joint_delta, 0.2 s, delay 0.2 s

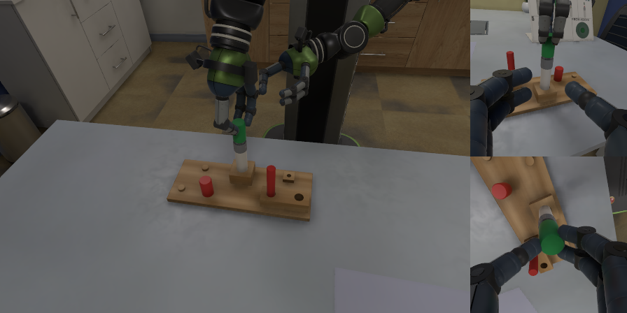R joints -24 19 80 -18 -67 -148, 590 -20 168, -8 1 -100, -99 9 8, 14, tips 0 -15 144, 12 18 147, -12 15 147. L joints -34 -21 85 136 -24 -45, 448 2 149, 97 -18 -16, -18 -98 0, 34, tips 0 26 145, 12 -25 147, -12 -25 147. Torso joints 737. Base. Camera 978 182 520, -62 -34 -71, -41 91 -8

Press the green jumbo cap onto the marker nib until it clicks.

R500500492499509503487t500529484i500471486m500473487 L500500500500500500499t500500500i500500500m500500500 B500500500
